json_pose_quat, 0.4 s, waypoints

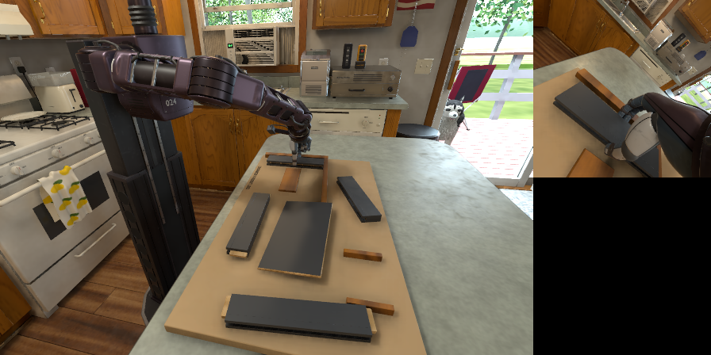R 437 173 37, 0 -1 -100, -25 97 -1, 43, tips 14 12 105, 20 67 105, 6 67 105, -8 36 47, -18 35 43. Base. Camera 730 -560 400, -43 77 -48, 88 47 -3
{"arm": {"position": [0.437, 0.173, 0.037], "rotation": [0.000, 0.128, -0.992, 0.003], "gripper": 0.043, "thumb": [0.014, 0.012, 0.105], "index": [0.020, 0.067, 0.105], "middle": [0.006, 0.067, 0.105], "ring": [-0.008, 0.036, 0.047], "little": [-0.018, 0.035, 0.043]}, "base": [0.000, 0.000, 0.000]}

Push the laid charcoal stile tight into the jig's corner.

{"arm": {"position": [0.438, 0.173, 0.036], "rotation": [0.000, 0.128, -0.992, 0.004], "gripper": 0.057, "thumb": [0.013, 0.005, 0.105], "index": [0.020, 0.072, 0.106], "middle": [0.005, 0.073, 0.105], "ring": [-0.008, 0.036, 0.052], "little": [-0.018, 0.033, 0.048]}}
